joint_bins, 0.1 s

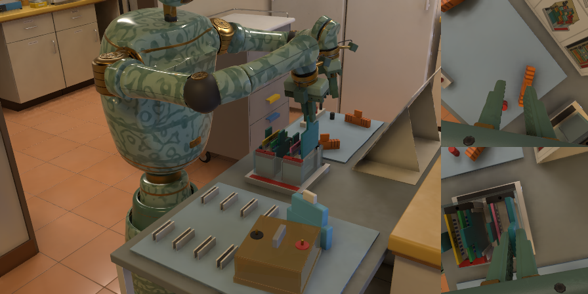R joints 101 9 -79 79 -119 102 -51, 528 55 214, 1 29 -96, 100 -2 0, 6. L joints 73 59 -49 114 129 -142 -43, 484 335 190, 14 10 -98, 58 -81 0, 24. Torso joints 262. Base. Camera 1043 -1094 725, -53 73 -43, 82 57 -5

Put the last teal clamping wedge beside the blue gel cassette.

125 127 131 127 123 132 125 0 128 128 128 128 128 128 128 55 128 128 128 128
